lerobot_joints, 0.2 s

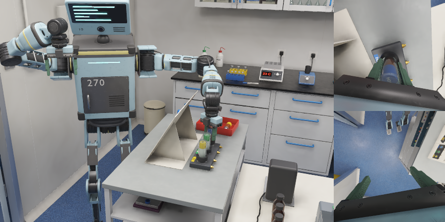R joints 122 38 -73 101 -66 115 -109, 389 -187 431, 0 0 -100, 0 100 0, 110. L joints 105 74 -113 87 -88 71 135, 427 528 77, 0 0 -100, 85 53 0, 39. Torso joints 504. Base. Camera 1985 36 840, -92 15 -36, 16 99 1
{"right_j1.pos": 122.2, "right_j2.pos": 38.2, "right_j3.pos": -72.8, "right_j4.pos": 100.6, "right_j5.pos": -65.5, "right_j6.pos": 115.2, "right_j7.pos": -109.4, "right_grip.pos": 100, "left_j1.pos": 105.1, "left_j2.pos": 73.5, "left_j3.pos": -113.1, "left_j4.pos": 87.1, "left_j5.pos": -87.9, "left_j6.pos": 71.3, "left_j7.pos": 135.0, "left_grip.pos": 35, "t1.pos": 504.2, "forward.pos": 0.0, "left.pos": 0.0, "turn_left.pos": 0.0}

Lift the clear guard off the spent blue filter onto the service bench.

{"right_j1.pos": 122.2, "right_j2.pos": 38.2, "right_j3.pos": -72.8, "right_j4.pos": 100.7, "right_j5.pos": -65.5, "right_j6.pos": 115.2, "right_j7.pos": -109.4, "right_grip.pos": 100, "left_j1.pos": 105.9, "left_j2.pos": 73.9, "left_j3.pos": -112.6, "left_j4.pos": 87.6, "left_j5.pos": -87.9, "left_j6.pos": 72.6, "left_j7.pos": 135.1, "left_grip.pos": 26, "t1.pos": 504.2, "forward.pos": 0.1, "left.pos": 0.0, "turn_left.pos": 0.0}
